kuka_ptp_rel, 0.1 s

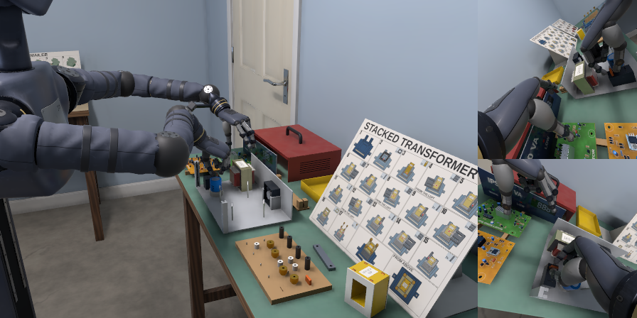R joints 78 -7 -92 84 42 -79 94, 497 204 881, -2 17 -98, 100 9 0, 4, tips 15 33 124, 16 60 125, 6 44 74, -10 40 66, -22 39 59. L joints 61 71 -68 87 128 -43 -59, 578 335 911, 22 -27 -94, -60 72 -34, 96, tips 16 11 123, 23 -105 124, 6 -99 125, -10 -40 66, -21 -39 60. Torso joints 647. Base. Camera 477 -1007 1397, 7 93 -37, 100 -8 -2

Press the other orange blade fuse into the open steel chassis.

; hold
